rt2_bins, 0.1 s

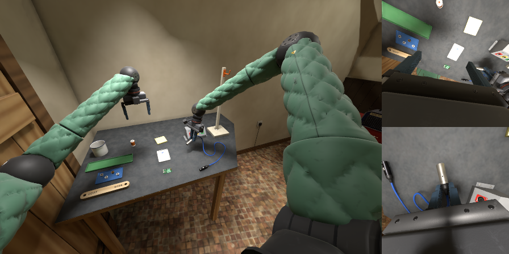R 756 -444 92, -1 21 -98, 98 19 3, 18. L 874 -152 295, 0 0 -100, 0 -100 0, 110. Camera 142 -53 620, 73 -45 -51, -52 -85 0

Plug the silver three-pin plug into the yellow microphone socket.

0 130 124 131 123 127 104 255 128 128 128 128 128 128 0
